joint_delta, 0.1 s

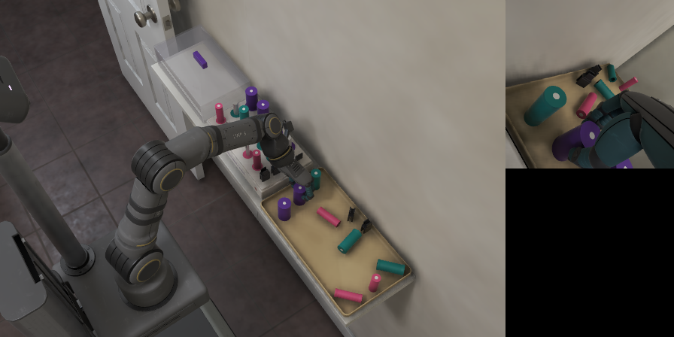R joints -10 21 -2 100 -41 63 105, 502 -37 56, 0 1 -100, 24 -97 -1, 27, tips 13 18 105, 17 58 106, 3 58 105. Torso joints 478. Base. Camera 12 -651 1347, 28 48 -83, 83 -56 -4

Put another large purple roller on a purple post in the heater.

R499482502484504528478485t501514497i500490497m500495499 B500500500
